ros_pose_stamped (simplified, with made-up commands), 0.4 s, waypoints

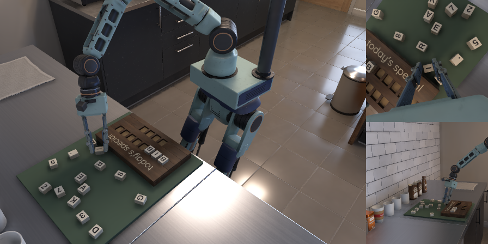R 585 -23 50, 19 33 -93, 87 -49 0, 34. Base. Camera 842 745 806, -49 -59 -65, -77 63 1
pose: {position: {x: 0.5847, y: -0.0235, z: 0.0504}, orientation: {x: -0.848, y: -0.493, z: -0.168, w: 0.096}}
gripper: {position: 0.0339}
base: {forward: 0.0000, left: 0.0000, turn_left: 0.000}

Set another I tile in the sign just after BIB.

pose: {position: {x: 0.5846, y: -0.0237, z: 0.0468}, orientation: {x: -0.848, y: -0.493, z: -0.168, w: 0.096}}
gripper: {position: 0.0209}
base: {forward: -0.0006, left: 0.0000, turn_left: 0.000}
